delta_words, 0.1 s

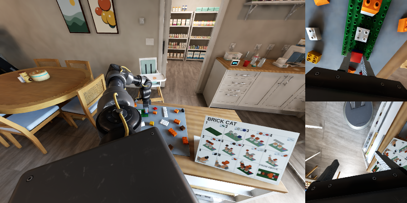R 340 321 -83, 0 100 0, -39 0 92, 110. L -58 644 672, 0 100 0, -7 0 100, 31. Base. Head 67 39. Camera 690, 0 63 78, 100 0 0

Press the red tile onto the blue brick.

R up 1 away 1 L right 0 open 13 B500500500
